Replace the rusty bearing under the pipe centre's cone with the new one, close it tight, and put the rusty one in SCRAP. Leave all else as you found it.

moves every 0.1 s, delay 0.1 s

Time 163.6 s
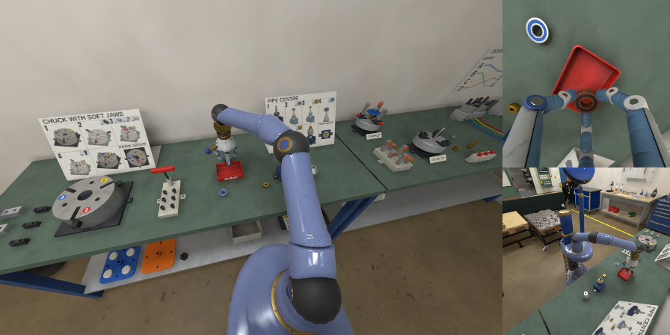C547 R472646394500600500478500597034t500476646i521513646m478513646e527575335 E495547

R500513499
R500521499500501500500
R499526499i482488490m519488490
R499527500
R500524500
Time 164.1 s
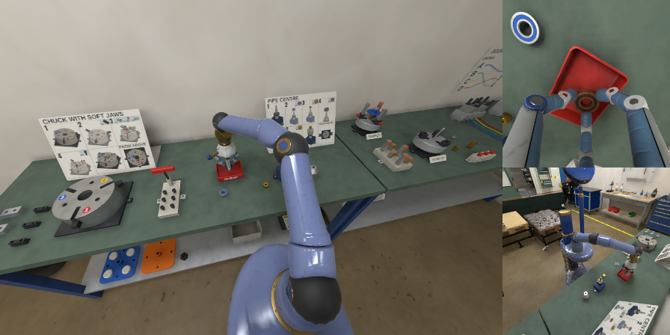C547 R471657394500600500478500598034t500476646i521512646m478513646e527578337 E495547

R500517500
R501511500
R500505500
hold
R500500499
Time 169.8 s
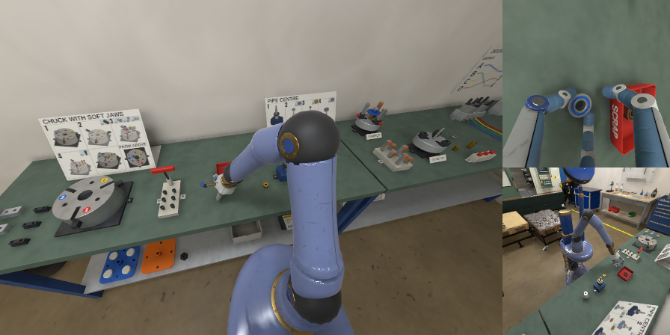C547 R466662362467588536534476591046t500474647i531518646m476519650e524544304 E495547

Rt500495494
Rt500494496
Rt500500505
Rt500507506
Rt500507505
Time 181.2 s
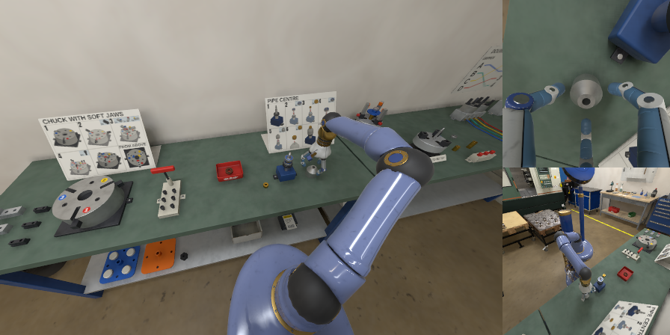C547 R578655390500600500478500598074t500456647i539523646m461522646e586572312 E495547

R500515500
R500507500
hold
hold
hold
Rt500505500i496497500m504498500
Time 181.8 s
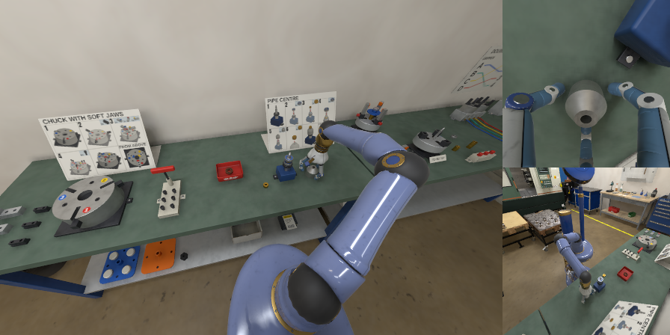C547 R578661391500600500478500598073t500456647i539523646m461522646e587574313 E495547

hold
Rt500505500i496498500m504498500
Rt500505500i496498500m504498500
Rt500505500i496498500m504498500
Rt500505500i496498500m504498500
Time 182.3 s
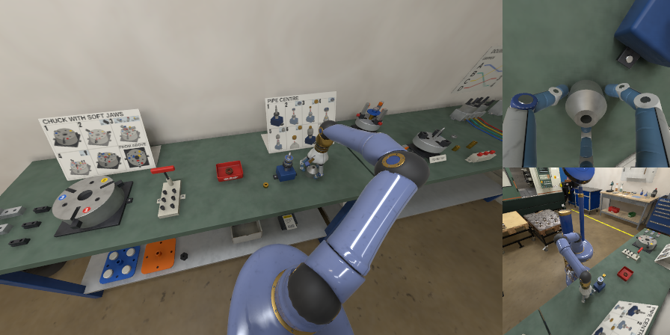C547 R578661391500600500478500598060t500463647i534519647m466520647e587574313 E495547

Rt500505500i496498500m504497500
Rt500499500i496498500m504497500
Rt500499500i496498500m504497500
Rt500505499i496498499m504498499
Rt500513496i489493496m511494496
Rt500519494i481489492m519490492
R500496500t500519494i480488492m520488492
R500487500
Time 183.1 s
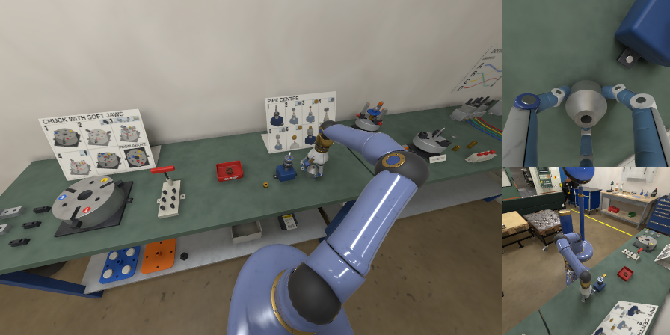C547 R578661390500600500478500598052t500466646i530517646m471517646e587573313 E495547

R500473500500501500500i480488492
R500457500500502500500t500517494
R500445500500502500500e492483492
R499441500500502500500
R498442499500503500500
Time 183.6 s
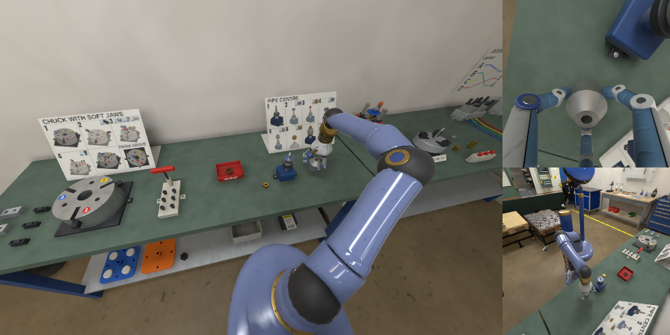C547 R578642391500600500480500598052t500467646i529518646m471517646e583566309 E495547

R495442499500503500500
R486446499500503500500
R472454498499503500500e482488501
R458467497499503500500e482488501
R450483496500503500500e481488501
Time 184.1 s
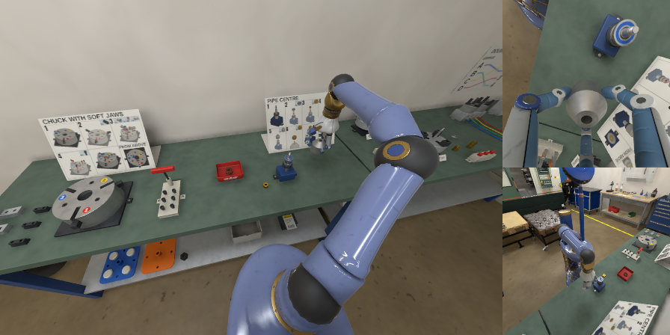C547 R569615390500600500486500599052t500467646i529518646m471517646e574558309 E495547

R447494496500503500500e481490501
R446501496500503500500e482492503
R458507497500503500500
R477513497
R492512499500501501500
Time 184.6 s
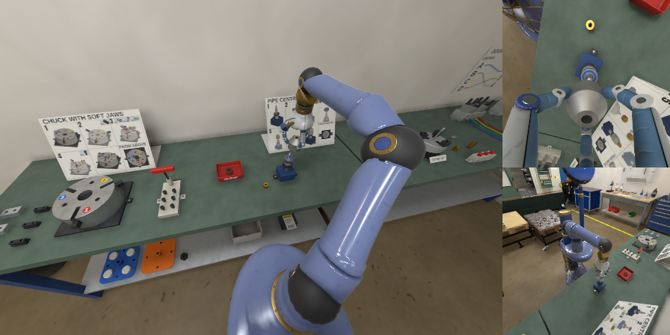C547 R545615388501600500492500600052t500467646i529518646m471517646e567554310 E495547

Ri481487492
hold
hold
R500503499
R500508499
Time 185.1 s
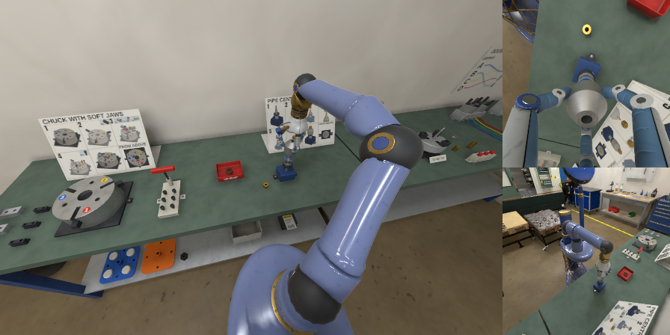C547 R544619388500600500492500600052t500467646i529517646m471517646e567554310 E495547

R500512499
R501514499
R501516500
R500516500
R499516500
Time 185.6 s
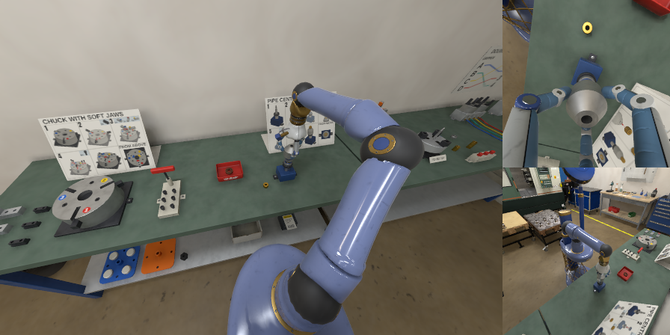C547 R544626388500600500492500600052t500467646i529517646m471517646e568556311 E495547

R500516499
R500516500e506506503
R500515500
R500511500
R500507499
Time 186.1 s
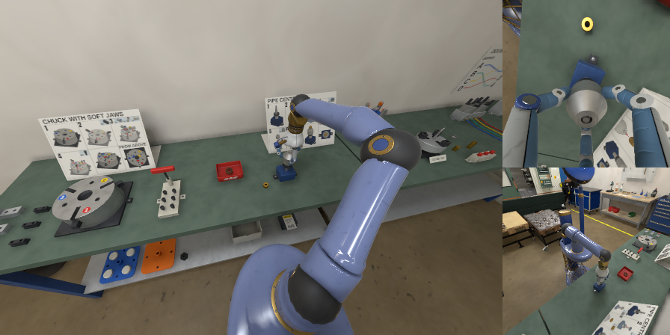C547 R544636388500600500492500600052t500467646i530517646m471517646e570558312 E495547

R500503499
hold
Ri481486492m519487492
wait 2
R500501500t500513496i485490494m515490494
Rt500504499i495496499m505496499
Rt500499500i501500500m499500500
Rt500499500i501501500m499501500
Rt500499500i501501500m499501500
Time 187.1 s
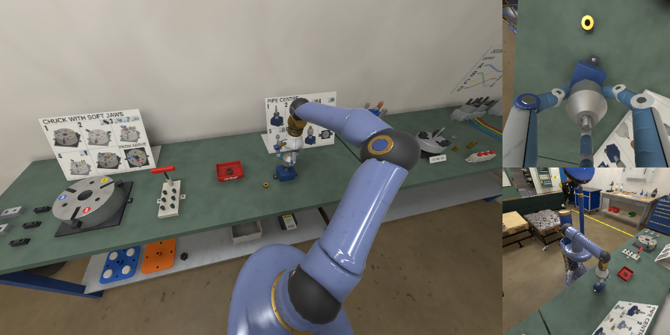C547 R544637388500600500492500600056t500465647i531518646m469518646e570558312 E495547

Rt500498500i502501500m498501500
Rt500494500i505503500m495503500
Rt500493500i505503500m495503500
Rt500495500m496502500
Rt500498500
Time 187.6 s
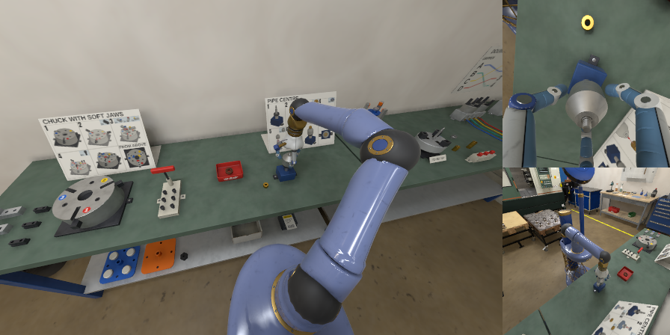C547 R544637388500600500492500600068t500458647i536521646m464521646e570559312 E495547

R500499500
R500495500500496500500
R500488500500492500500
R500477500500487500500
R500467499500483500500
R497462498500481500500
